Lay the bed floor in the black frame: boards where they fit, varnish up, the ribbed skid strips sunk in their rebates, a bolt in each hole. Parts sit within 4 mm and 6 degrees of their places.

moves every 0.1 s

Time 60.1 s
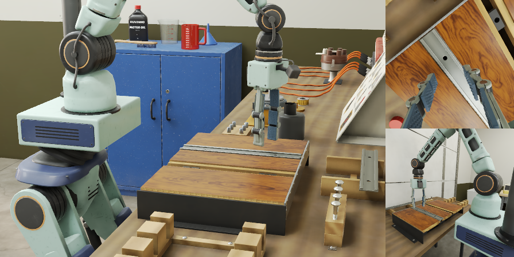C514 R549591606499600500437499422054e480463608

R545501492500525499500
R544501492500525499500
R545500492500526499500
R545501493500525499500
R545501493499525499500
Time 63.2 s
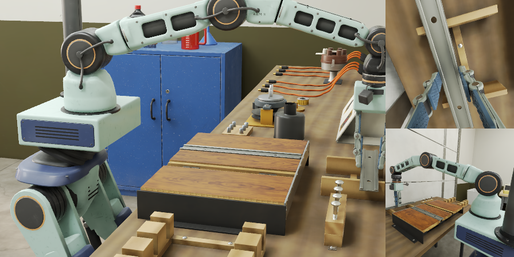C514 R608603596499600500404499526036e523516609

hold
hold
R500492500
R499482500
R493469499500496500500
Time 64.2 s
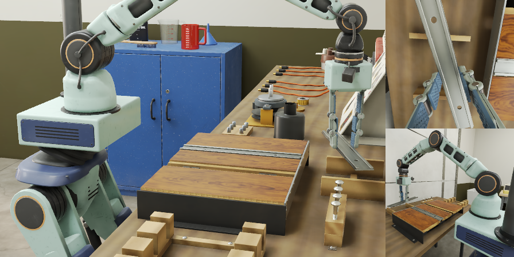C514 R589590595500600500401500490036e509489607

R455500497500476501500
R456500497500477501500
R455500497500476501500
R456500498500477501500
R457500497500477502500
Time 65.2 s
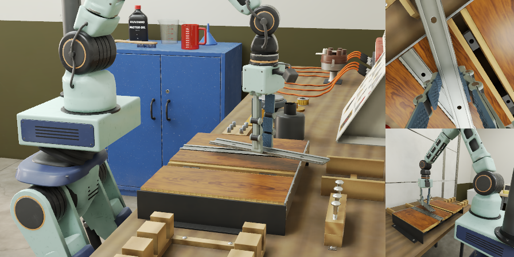C514 R540591591500600500447500415036e477463603

R460500498500478501500
R465499498500481501500
R474500498500486501500
R484500499500491501500
R492499499500495501500
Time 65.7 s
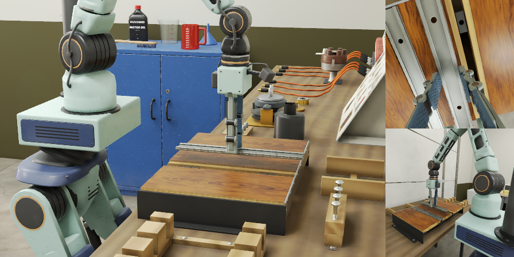C514 R525591590499600500473500404036e466458604

R497499500
hold
hold
R498501494
R494503488
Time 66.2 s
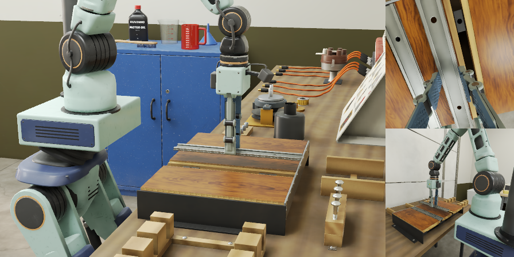C514 R524591588499600500473500404036e466458604

R490505481
R488506478500500499500
R489507481
R492508488
R497509494
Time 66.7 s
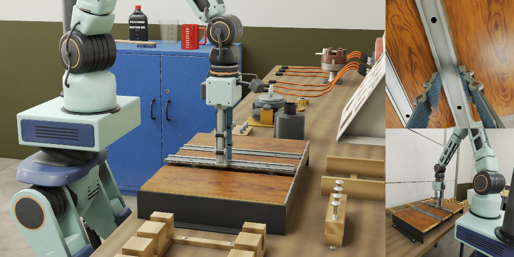C514 R520596579500600501474501404036e465459600

R499509498
R500505500
hold
hold
R500501500500500500510
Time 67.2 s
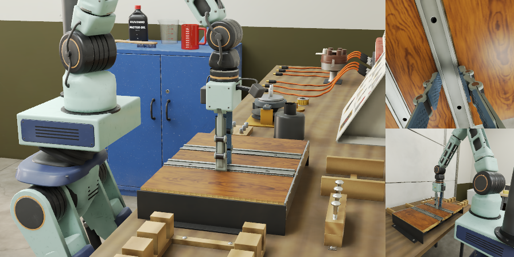C514 R519597579500600500474500404036e467459598

hold
hold
hold
R500497501
R501489500
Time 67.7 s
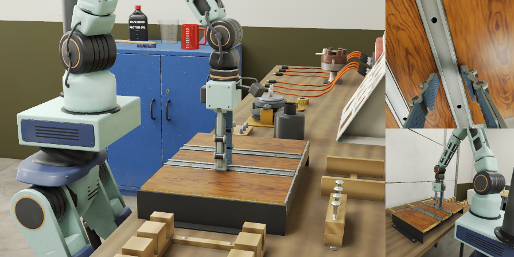C514 R519596579500600500474500404046e467459599

R508484495500500500483
R520484488e502503493
R533488482
R540495478
R544498476
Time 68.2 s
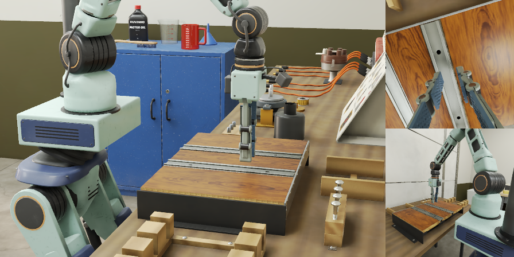C514 R535590571499600501474500404029e470462595

R546499475
R545499476
R545499476
R544499475
R544499475
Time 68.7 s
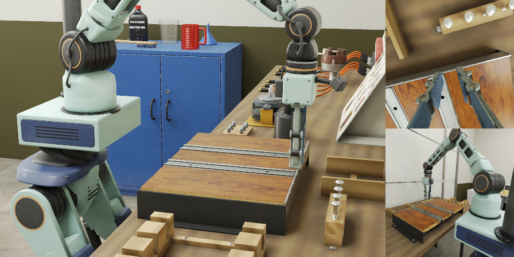C514 R560590557499600501474501404029e487476585

R543498476
R540498478
R533499482
R524499487
R515499492
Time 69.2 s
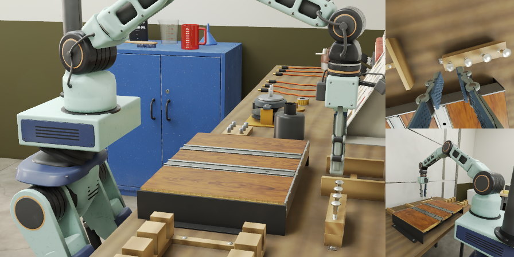C514 R578589548499600501474501404029e500492580

hold
hold
hold
hold
R500507500
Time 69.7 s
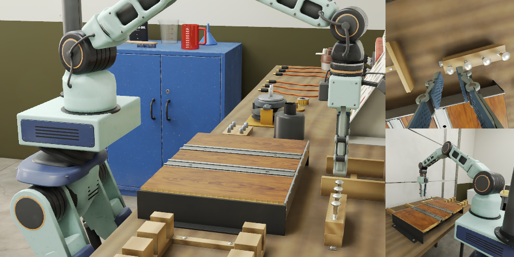C514 R579589548500600500474500404029e501494580

R500513500
R500517500
R500515500
R500508500
R500502500
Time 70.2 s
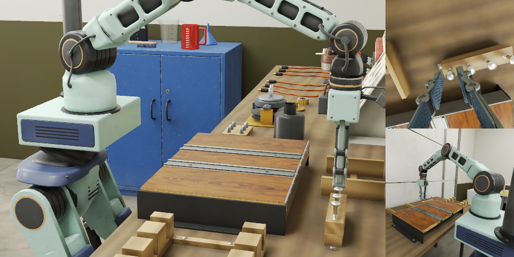C514 R579596548500600500474500404029e502496579

hold
R500500500500500500471
hold
hold
hold
hold
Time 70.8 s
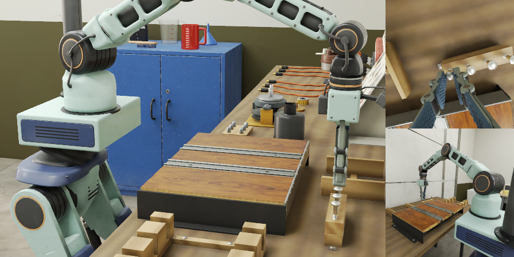C514 R579596548500600500474500404016e502496579

hold
hold
hold
R500491500
R499481500
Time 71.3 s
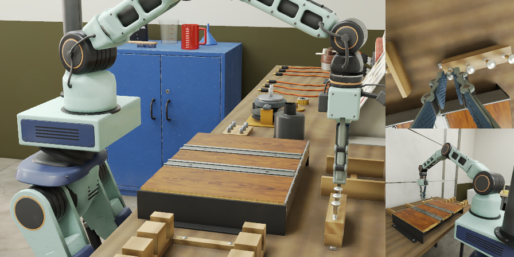C514 R579593548500600500474500404016e502496579

R496469502
R489465505
R474474513
R459489521e467460510
R453498525e464462512
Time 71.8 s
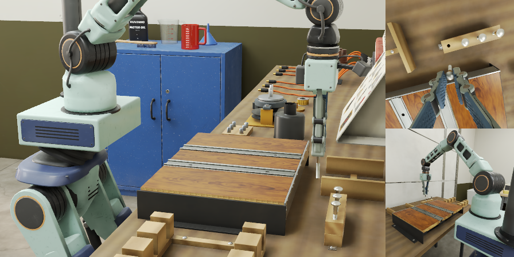C514 R565582554500600500474500404016e491480583

R452501526
R455502524
R460502521
R470501516
R479500511
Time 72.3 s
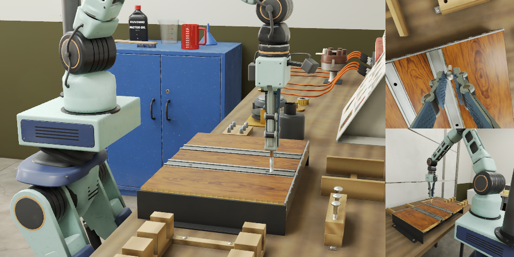C514 R544582565500600500474500404016e475465592

R490500506
R497500502
R500501500
hold
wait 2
R500500501
